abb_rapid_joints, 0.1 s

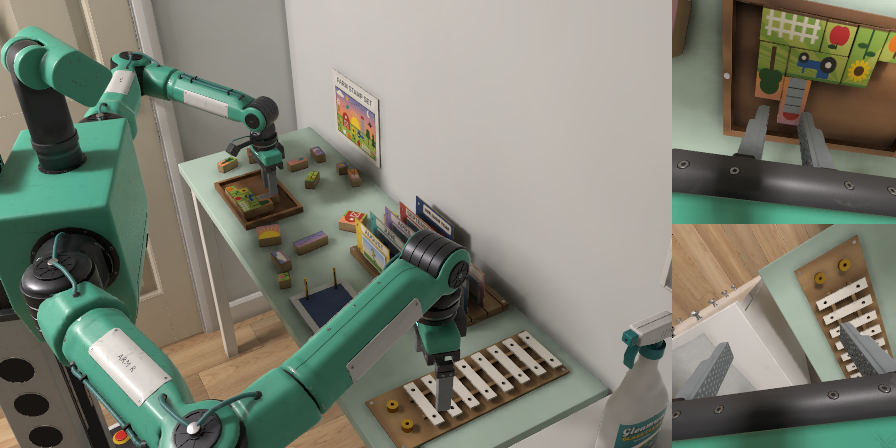R joints 90 60 -77 94 -89 103 -146, 600 -399 221, 0 0 -100, 0 100 0, 110. L joints 86 90 -98 124 83 -80 51, 404 466 61, 0 0 -100, -30 95 0, 30. Torso joints 561. Base. Camera 393 -1112 1004, 9 82 -57, 99 -15 -6
T_ROB_R: MoveAbsJ [90.5,59.8,-77.4,93.8,-88.9,102.9,-145.8], vmax, fine, tool0;
T_ROB_R: g_MoveTo 110.0;
T_ROB_L: MoveAbsJ [86.0,90.5,-98.0,123.6,83.0,-79.8,51.4], vmax, fine, tool0;
T_ROB_L: g_MoveTo 30.3;
Set_torso [561.1];
Set_base [0.0,0.0,0.0];

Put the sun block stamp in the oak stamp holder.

T_ROB_R: MoveAbsJ [90.5,59.7,-77.4,93.7,-88.9,102.9,-145.8], vmax, fine, tool0;
T_ROB_L: MoveAbsJ [85.6,87.2,-96.6,128.5,82.6,-81.3,54.6], vmax, fine, tool0;
Set_base [0.0,0.1,0.0];
